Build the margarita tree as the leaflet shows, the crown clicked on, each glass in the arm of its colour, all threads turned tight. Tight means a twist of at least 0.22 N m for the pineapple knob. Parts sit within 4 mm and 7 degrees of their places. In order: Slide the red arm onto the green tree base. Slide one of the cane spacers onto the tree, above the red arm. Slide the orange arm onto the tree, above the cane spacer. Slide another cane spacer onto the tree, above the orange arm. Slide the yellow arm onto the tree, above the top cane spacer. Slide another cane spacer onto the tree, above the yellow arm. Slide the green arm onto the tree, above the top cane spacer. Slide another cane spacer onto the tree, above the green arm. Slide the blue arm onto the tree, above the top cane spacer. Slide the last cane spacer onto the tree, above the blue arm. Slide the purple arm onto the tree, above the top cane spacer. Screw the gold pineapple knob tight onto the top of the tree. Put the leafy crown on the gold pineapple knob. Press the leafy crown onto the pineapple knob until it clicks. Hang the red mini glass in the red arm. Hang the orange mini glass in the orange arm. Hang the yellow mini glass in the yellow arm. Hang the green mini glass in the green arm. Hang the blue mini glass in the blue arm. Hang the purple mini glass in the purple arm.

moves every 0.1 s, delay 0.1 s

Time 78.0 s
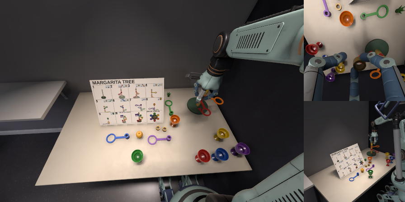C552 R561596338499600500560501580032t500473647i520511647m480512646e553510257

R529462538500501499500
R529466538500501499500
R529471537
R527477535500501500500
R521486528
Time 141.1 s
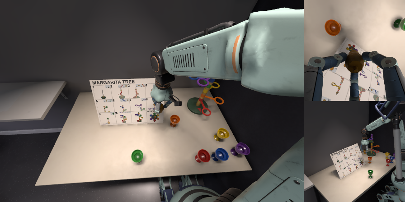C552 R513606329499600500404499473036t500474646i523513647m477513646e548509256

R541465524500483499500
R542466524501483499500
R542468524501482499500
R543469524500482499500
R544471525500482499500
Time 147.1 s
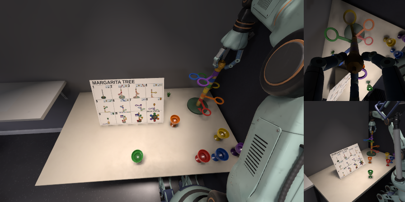C552 R583576368500600500492500400036t500474647i522513647m477514646e563523284

Rt500477499i517509501m487507499
Rt500477499i518510501m488507498
Rt500490499i508505499m493504499
Rt500505500i498499499m499500501
Rt500510501i494497499m502499502
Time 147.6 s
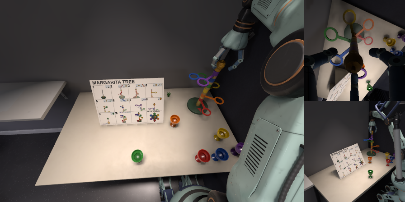C552 R583576367500600500492500400071t500454646i538521647m465521645e563523284

hold
Rt500504500m502499501
Rt500502500
hold
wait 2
R500500500500487500500
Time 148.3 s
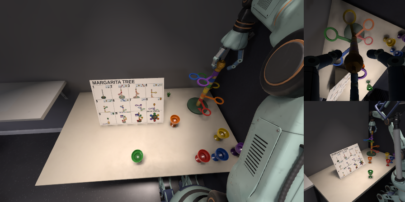C552 R583576367500600500492500400060t500462647i533519647m467519647e563523284

R500500500500472500500
R500500500500459500500
R500500500500450500500
R500500500500445500500
R500499500500443500500
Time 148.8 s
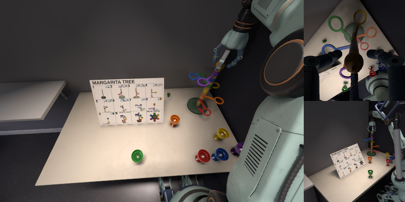C552 R583576367500600500556500417060t500462647i533519647m467519647e563523284

R500499500500444500500
R500500501500444500500
R500500501500444500500
R500500500500444500500
R500500500500443500500
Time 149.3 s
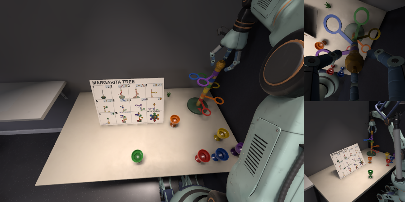C552 R583576368500600500600500507060t500462647i533519647m467519647e562523284

R500500500500444500500
R500500500500443500500
R500500500500443500500
R500500500500444500500
R500500500499444500500
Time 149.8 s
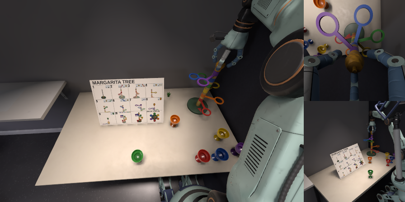C552 R583576368500600501543500590060t500462647i533519647m467519647e562523284

R500500500499444500500
R500500500500444500500
R500499500500444500500
R500499500500444500500
R500500501500443500500
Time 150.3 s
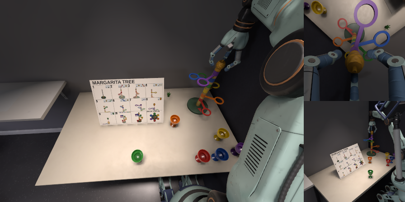C552 R583575368500600500443500582060t500462647i533519647m467519647e563524284

R500500500500444500500
R500500500500444500500
R500500500500444500500
R500500500500444500500
R499500500500444500500
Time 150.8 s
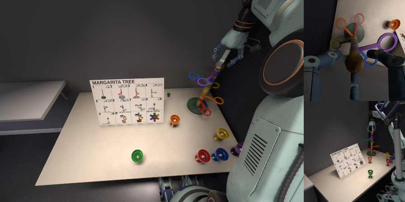C552 R583575368499600500400499491060t500462647i533519647m467519647e563524284

R499500500500444500500
R500500500500445500500
R500500500500453500500
R500500500500466500500
R500500500500481500500
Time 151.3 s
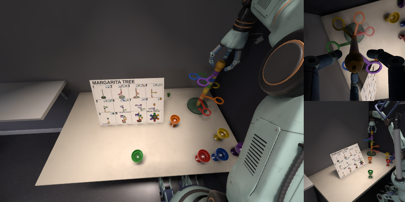C552 R583575368500600500449500414060t500462647i533519647m467519647e563524284

hold
hold
hold
Rt500513500i488493500m512493500
hold
